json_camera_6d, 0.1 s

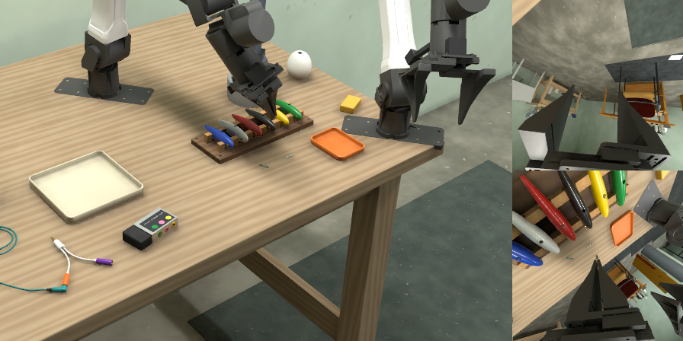R 27 -108 1566, 54 76 36, 78 -61 12, 3. L 301 -90 1418, -4 100 -7, 99 5 10, 75. Camera 886, 3 -82 -57
{"right": {"position": [0.027, -0.108, 1.566], "rotation": [-0.315, -0.214, 0.925, 0.780, -0.613, 0.123], "gripper": 0.003}, "left": {"position": [0.301, -0.090, 1.418], "rotation": [-0.106, 0.065, 0.992, 0.994, 0.045, 0.104], "gripper": 0.075}}

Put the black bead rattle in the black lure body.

{"right": {"position": [0.019, -0.122, 1.585], "rotation": [-0.444, 0.070, 0.893, 0.653, -0.657, 0.376], "gripper": 0.000}, "left": {"position": [0.301, -0.090, 1.418], "rotation": [-0.106, 0.065, 0.992, 0.994, 0.045, 0.104], "gripper": 0.075}}
